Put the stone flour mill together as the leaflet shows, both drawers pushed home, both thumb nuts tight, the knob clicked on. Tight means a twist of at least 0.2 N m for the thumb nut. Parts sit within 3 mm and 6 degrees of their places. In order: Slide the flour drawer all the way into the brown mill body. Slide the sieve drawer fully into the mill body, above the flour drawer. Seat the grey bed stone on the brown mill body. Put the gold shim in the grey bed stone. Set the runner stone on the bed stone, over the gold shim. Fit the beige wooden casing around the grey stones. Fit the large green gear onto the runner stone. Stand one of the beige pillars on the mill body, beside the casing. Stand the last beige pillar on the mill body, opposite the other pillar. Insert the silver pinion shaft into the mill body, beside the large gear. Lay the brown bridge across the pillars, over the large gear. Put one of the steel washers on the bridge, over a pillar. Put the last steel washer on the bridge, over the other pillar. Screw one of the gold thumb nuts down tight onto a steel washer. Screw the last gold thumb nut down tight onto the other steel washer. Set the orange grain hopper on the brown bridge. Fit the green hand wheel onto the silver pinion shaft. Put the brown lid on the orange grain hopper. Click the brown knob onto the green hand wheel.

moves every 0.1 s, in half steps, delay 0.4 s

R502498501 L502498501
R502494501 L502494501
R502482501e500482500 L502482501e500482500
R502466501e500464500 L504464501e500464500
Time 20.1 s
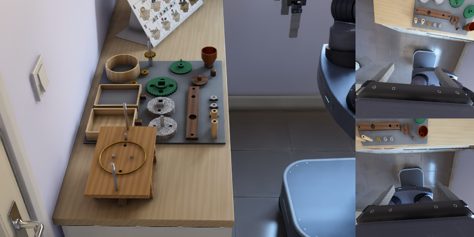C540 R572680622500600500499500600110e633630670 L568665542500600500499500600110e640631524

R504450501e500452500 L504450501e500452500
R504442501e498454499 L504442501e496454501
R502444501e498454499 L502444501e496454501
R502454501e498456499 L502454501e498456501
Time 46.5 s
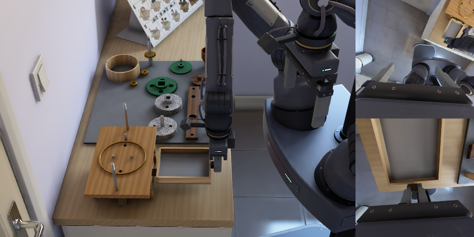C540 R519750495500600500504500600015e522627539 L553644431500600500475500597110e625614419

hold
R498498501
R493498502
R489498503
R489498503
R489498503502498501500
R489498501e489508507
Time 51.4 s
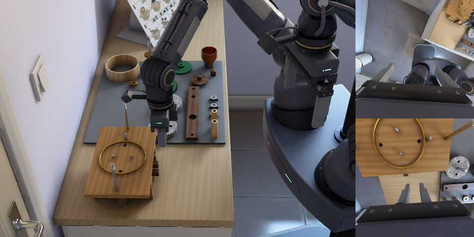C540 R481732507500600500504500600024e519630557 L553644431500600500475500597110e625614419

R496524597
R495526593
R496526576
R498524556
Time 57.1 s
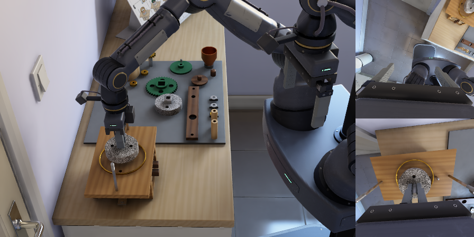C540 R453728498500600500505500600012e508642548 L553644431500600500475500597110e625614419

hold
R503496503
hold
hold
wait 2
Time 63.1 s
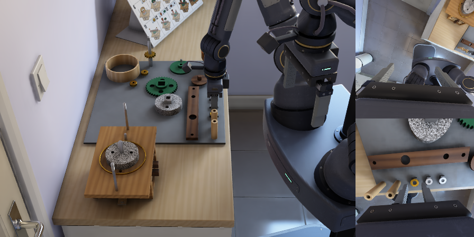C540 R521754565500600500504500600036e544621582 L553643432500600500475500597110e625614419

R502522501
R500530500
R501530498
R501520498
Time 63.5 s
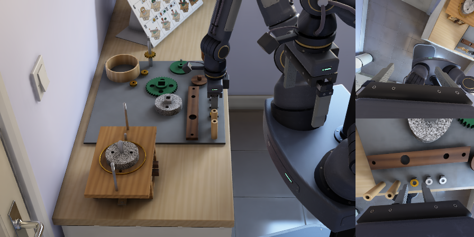C540 R521754566500600500505500600036e543622582 L553643432500600500475500597110e624614419

R502508501
hold
hold
hold
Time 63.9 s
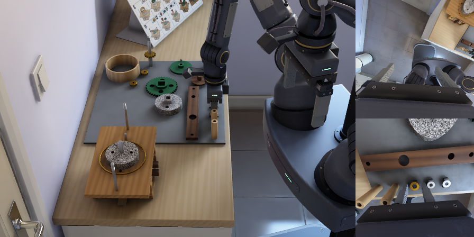C540 R521760565500600500504500600036e536625581 L553643432500600500475500597110e625614419

R502500501500500500464
hold
hold
hold
hold
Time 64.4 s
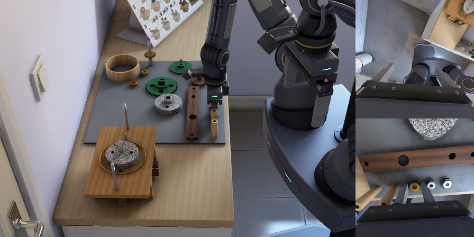C540 R521760566500600500504500600036e534626580 L553643432500600500475500597110e624614419

hold
R501494498
R502486499
R497468497
R485444493
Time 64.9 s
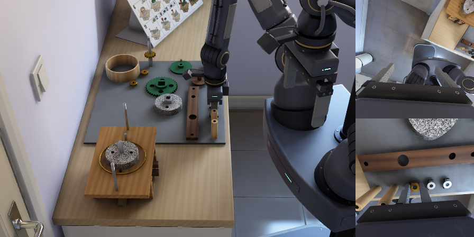C540 R521760566500600500504500600025e534626581 L553643431500600500475500597110e624614419

R466428481
R445422467500500500500
R430426454
R422434445
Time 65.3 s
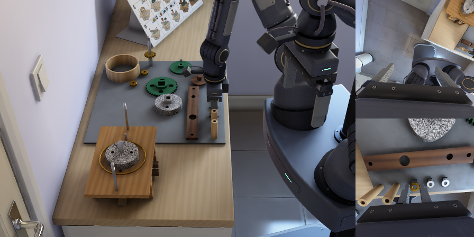C540 R520757565500600500505500600025e538624581 L553643432500600500475500597110e624614419

R420444440
R418450434
R419456430
R419460428
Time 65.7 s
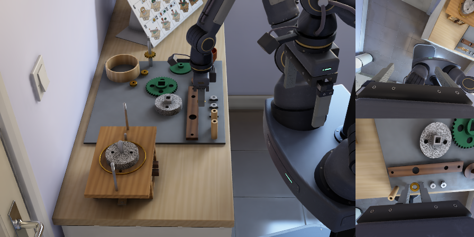C540 R508741558500600500505500600025e548618580 L553643431500600500475500597110e624614419

R420466424
R422468420e437528473
R426472419
R429476416
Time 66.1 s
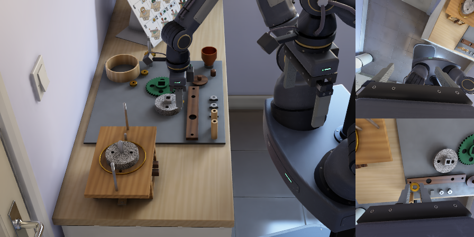C540 R491730544500600500505500600025e542620577 L553643431500600500475500597110e625614419

R429478410
R429482408
R431486408
R435494410
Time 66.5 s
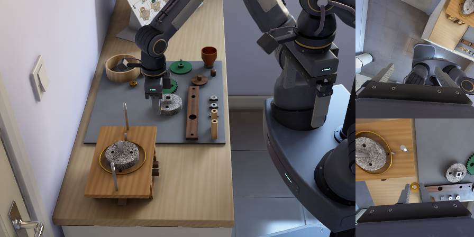C540 R475724528500600500505500600025e530625571 L553644431500600500475500597110e625614419

R444500423
R457506441
R473506465
hold
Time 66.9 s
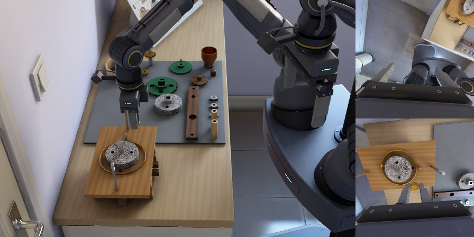C540 R461721509500600500505500600025e517632559 L553644431500600500475500597110e625614419

R499498498
hold
hold
R501500502
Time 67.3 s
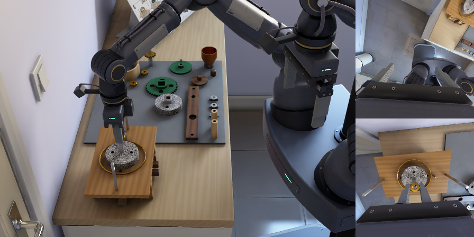C540 R453722498500600500505500600025e509640548 L553644431500600500475500597110e625614419

R501504502
R503508503
R504510501
R504510501
R502508501
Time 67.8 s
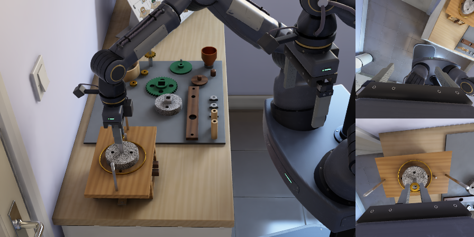C540 R452722498500600500505500600025e509640548 L553644431500600500475500597110e625614419

R502506501
R502506501
R502506501
R501508502
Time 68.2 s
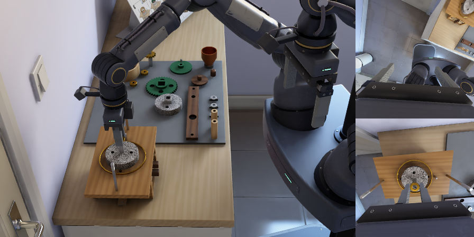C540 R453724498500600500505500600025e509641548 L553643431500600500475500597110e625614419

R501506502
hold
hold
R502498501
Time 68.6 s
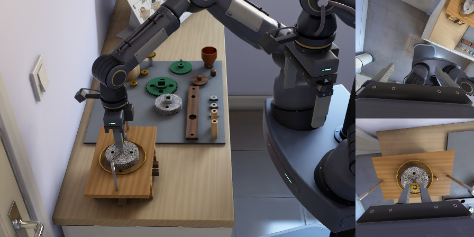C540 R453726498500600500505500600025e508641547 L553644431500600500475500597110e625614419

hold
R502508501e493510504
R502522501
R502534501
R502532501
R502526501
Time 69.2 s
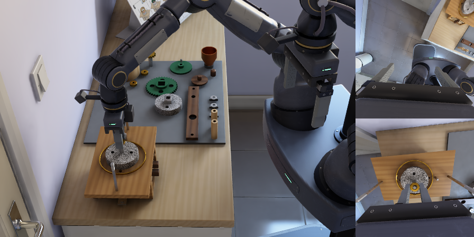C540 R453727499500600500505500600025e508642547 L553643431500600500475500597110e625614419

R501518502
R502512501
hold
R502500501
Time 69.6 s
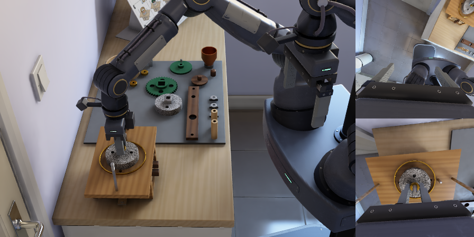C540 R453734498500600500505500600025e506644548 L553644431500600500475500597110e625614419

hold
hold
hold
R502500501500500500510
R502500501500500500509
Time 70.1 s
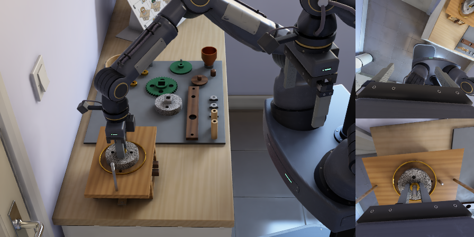C540 R453736498500600500505500600025e505645547 L553644431500600500475500597110e625614419

hold
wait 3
R501496502
R501472502
R503446503
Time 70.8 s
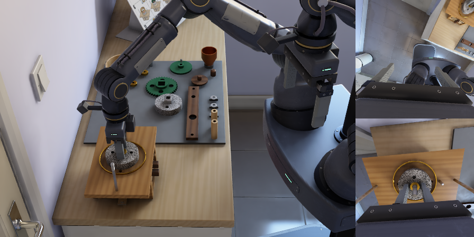C540 R453736498500600500505500600034e505646547 L553644431500600500475500597110e625614419

R511416512500502500500
R524406530
R541422558500504500500
R554454583500504500506
R558488599500504500500
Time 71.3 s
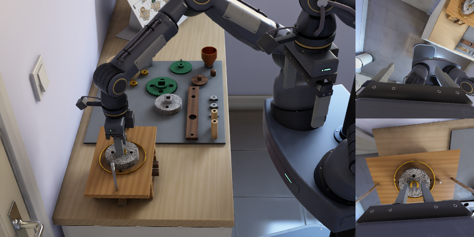C540 R453731499500600500505500600034e507643548 L553644431500600500475500597110e625614419

R556512605501504498500e553468572
R552528605501504498500
R548538606500504500500
R540542602500504500500
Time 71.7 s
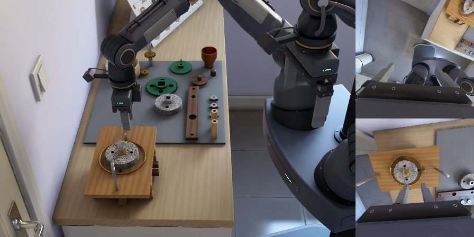C540 R460716509500600500507500600034e517632557 L553644431500600500475500597110e625614419

R538548603500504500500
R534550602500504500500
R530552603500504500500
R528554602501504498500
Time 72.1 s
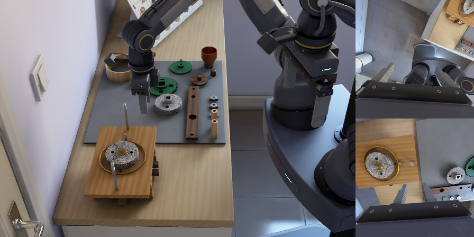C540 R470721530500600500510500600040e528626570 L553643431500600500475500597110e625614419

R524556601500504500500
R523554599502504501500
R522552594
R519542577500502500500e500520534
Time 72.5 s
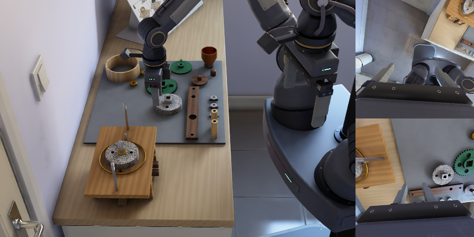C540 R476730548500600500512500599040e534625578 L553643431500600500475500597110e625614419

R513530554500502500500e502516528
R508514529
R505504510
hold
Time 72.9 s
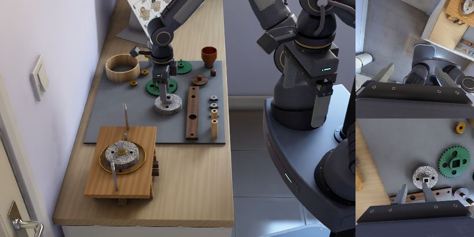C540 R481743571500600500515500599040e535628584 L553643432500600500475500597110e624614419

hold
hold
hold
R501498498
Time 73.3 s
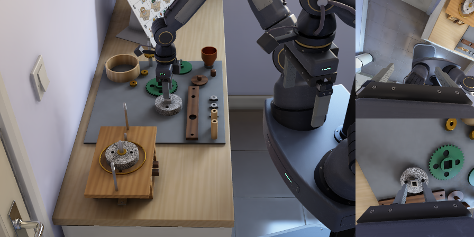C540 R483747579500600500516500599040e535630588 L553643432500600500475500597110e624614419

hold
R501498498
hold
R502498499
hold
R502504499
R502516499
R502526499
R504532499
R504530501
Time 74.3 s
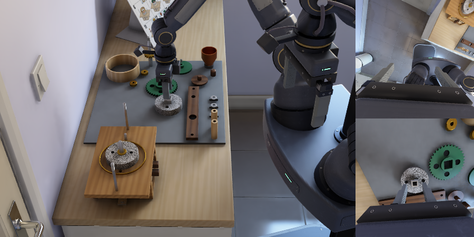C540 R483747578500600500516500599040e535630588 L553643432500600500475500597110e624614419

R502524501
R500514500
hold
hold
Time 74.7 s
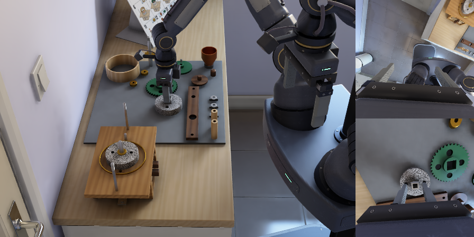C540 R483751578500600500516500599040e532633588 L553643432500600500475500597110e624614419

hold
R504498499500500500460
hold
hold
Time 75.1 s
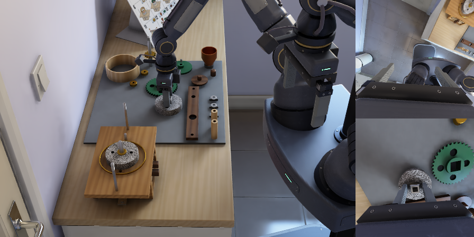C540 R483755578500600500516500599040e530635589 L553643432500600500475500597110e624614419

hold
hold
hold
R501494498
R501486498
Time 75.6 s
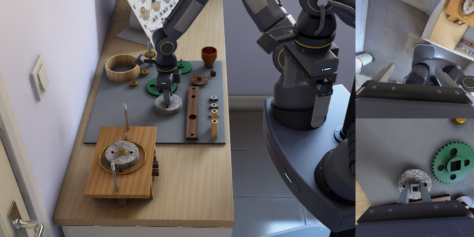C540 R483755578500600500516500599026e530634589 L553643432500600500475500597110e624614419

R503470490
R507450475
R509432450499498502500
R507426427499494502500
R504430416500494500500
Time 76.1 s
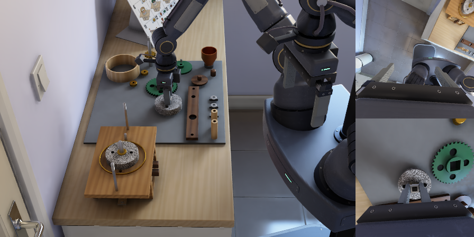C540 R483754578501600500516500599024e530634589 L553643432500600500475500597110e624614419

R500436410500494500500
R493438406500494500500
R488442409500494500500
R480444406500494500500
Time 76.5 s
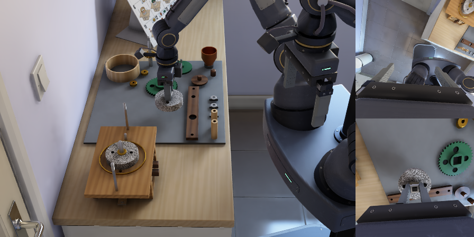C540 R484742567500600500513500599024e536627584 L553643432500600500475500597110e625614419

R476446407e478502477
R469450409500496500500
R462452409499494502500
R456456410499494502500
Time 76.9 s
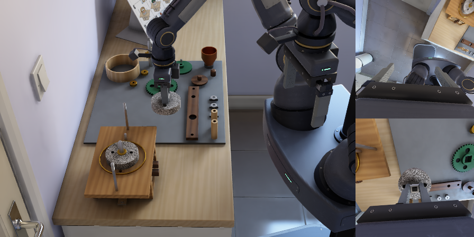C540 R482730548500600500509500600024e537623578 L553643431500600500475500597110e624614419

R449458412499494502500
R444464414498494499500
R440468415498494499500
R439478419499494502500
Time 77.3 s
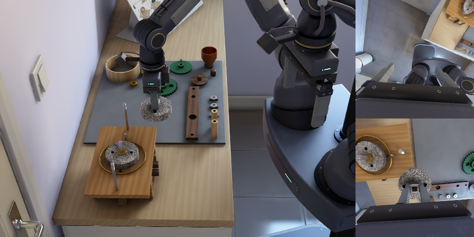C540 R475720529500600500506500600024e531624572 L553643432500600500475500597110e625614419

R439488423
R445498431499496502500
R462508451
R479510471
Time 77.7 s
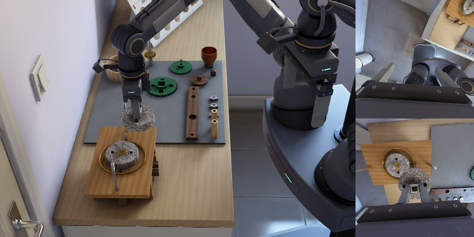C540 R465714514501600500502500600024e521629562 L553643431500600500475500597110e625614419

hold
hold
hold
R502496501
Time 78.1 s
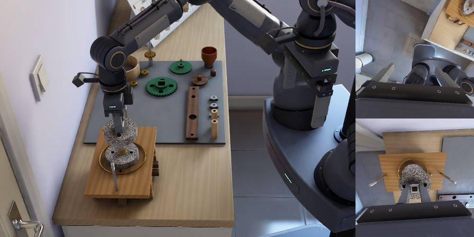C540 R453715499500600500499500600024e512637550 L553644431500600500475500597110e625614419

hold
R502500501
R504504501
R503508503
R504508501500498500500
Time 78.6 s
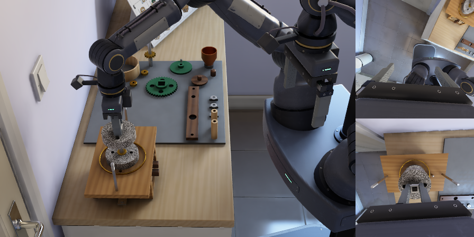C540 R453715498500600500499500600024e511638548 L553643431500600500475500597110e625614419

R502506501
R502506501
R501504502
R503504503
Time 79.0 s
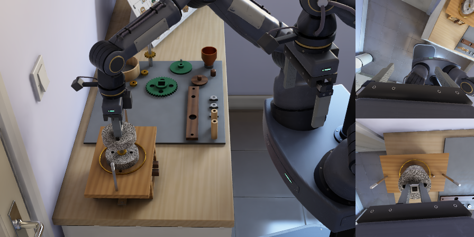C540 R453716498500600500499500600024e510638548 L553644431500600500475500597110e625614419

R502504501
R502504501
R502502501
hold
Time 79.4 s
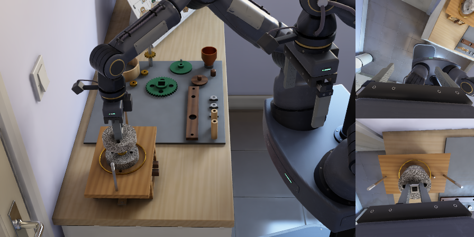C540 R453719498500600500499500600024e510639548 L553644431500600500475500597110e625614419

hold
hold
hold
hold
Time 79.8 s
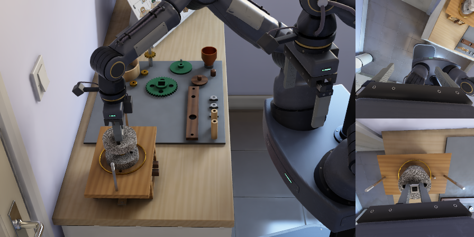C540 R453720498500600500499500600024e509640548 L553644431500600500475500597110e625614419

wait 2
R503512503
R503528503e486518504
R503534503e485520502
R502528501
R502520501500500500500
R502512501
R502504501
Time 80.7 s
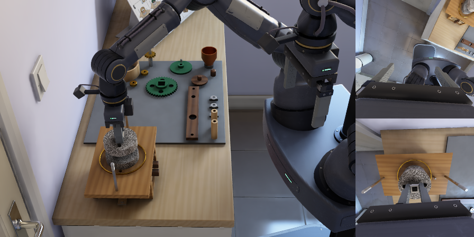C540 R453723499500600500498500600024e509641549 L553644431500600500475500597110e625614419

hold
hold
R502500501500500500510
R502500501500500500508
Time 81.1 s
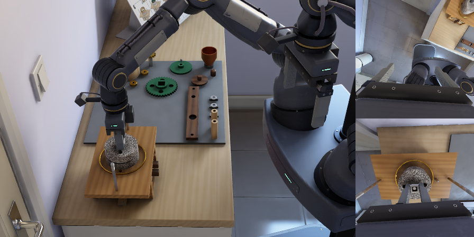C540 R453729499500600500499500600024e507643549 L553643431500600500475500597110e625614419

hold
hold
hold
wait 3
R501494502
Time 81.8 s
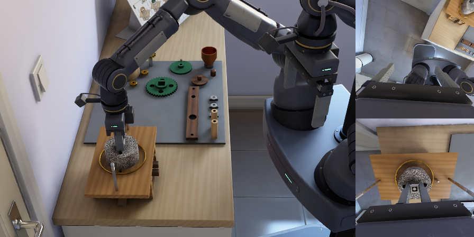C540 R453729499500600500499500600024e507643548 L553644431500600500475500597110e625614419

R501480502
R501460504
R493442523
R481434549500502500500
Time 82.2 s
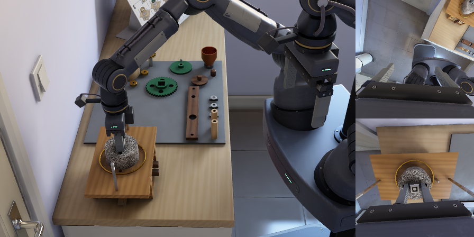C540 R453729499500600500499500600032e507643548 L553644431500600500475500597110e625614419

R473452577
R467472597500502500489
R467494609500502500500
R471502610
